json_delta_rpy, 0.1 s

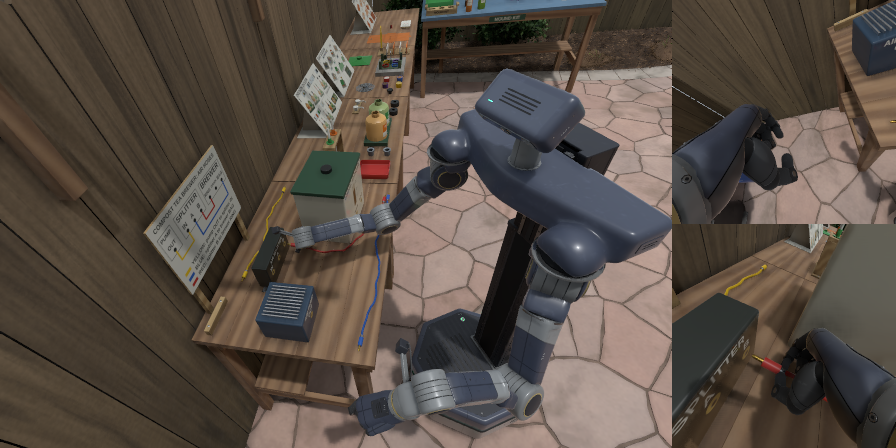R 561 -455 841, 29 -18 -94, -51 -86 0, 1, tips 20 33 108, 19 52 109, 6 45 63, -10 44 56, -22 42 50. L 538 239 966, -3 -17 -98, -98 19 0, 15, tips 17 -26 107, 17 -68 108, 6 -43 74, -10 -40 66, -21 -39 60. Base. Camera 594 502 1868, -14 -69 -71, -93 33 -14

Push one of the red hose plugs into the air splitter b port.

{"right": {"grip": 0.00}, "left": {"grip": 0.16}}
